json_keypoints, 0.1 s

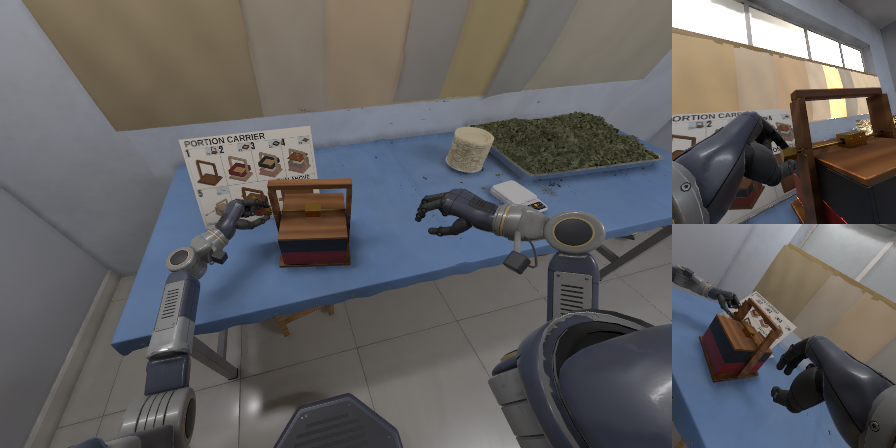R 431 -301 985, 44 30 -85, 69 49 53, 26, tips 15 27 124, 23 67 125, 6 67 125, -10 40 66, -22 39 60. L 641 82 898, 42 -79 -46, -63 11 -77, 7, tips 15 -31 124, 15 -61 125, 7 -45 63, -10 -43 56, -22 -42 51. Base. Head -12 47. Camera 111 -17 1382, 67 -14 -73, -21 -98 0
{"right": {"points": [379.2, -337.5, 1086.5, 415.6, -312.0, 972.7, 447.3, -289.9, 997.0], "thumb": [15.1, 26.5, 124.1], "index": [23.4, 67.3, 125.3], "middle": [6.0, 67.1, 125.1], "ring": [-10.3, 40.0, 65.6], "little": [-21.6, 38.7, 59.9]}, "left": {"points": [591.6, 175.9, 953.2, 632.9, 83.0, 888.0, 650.0, 80.0, 908.6], "thumb": [14.9, -31.4, 124.0], "index": [15.4, -61.4, 125.1], "middle": [6.9, -45.1, 62.7], "ring": [-10.1, -42.6, 55.9], "little": [-22.0, -41.8, 51.1]}, "base": [0.0, 0.0, 0.000], "head": [-0.209, 0.819]}

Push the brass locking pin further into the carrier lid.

{"right": {"points": [379.2, -337.5, 1086.5, 415.7, -312.1, 972.7, 447.4, -289.9, 997.0], "thumb": [14.8, 25.8, 124.1], "index": [23.3, 67.2, 125.1], "middle": [6.0, 67.2, 125.1], "ring": [-10.3, 39.9, 65.6], "little": [-21.4, 38.7, 59.9]}, "left": {"points": [590.3, 170.1, 953.4, 633.9, 76.8, 890.9, 646.5, 74.6, 906.2], "thumb": [16.3, -43.0, 120.7], "index": [17.3, -50.6, 121.3], "middle": [6.9, -45.2, 62.7], "ring": [-10.6, -42.1, 56.3], "little": [-21.6, -41.9, 51.3]}, "base": [0.0, -0.2, 0.000]}
